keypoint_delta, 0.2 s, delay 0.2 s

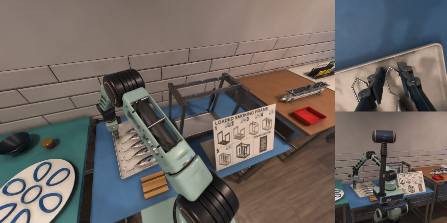R -341 713 515, -9 99 9, -42 -12 90, 29. Base. Head -19 44. Camera 742, 0 69 72, 100 0 0

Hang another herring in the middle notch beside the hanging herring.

R491444510515498486519507478 B500500500
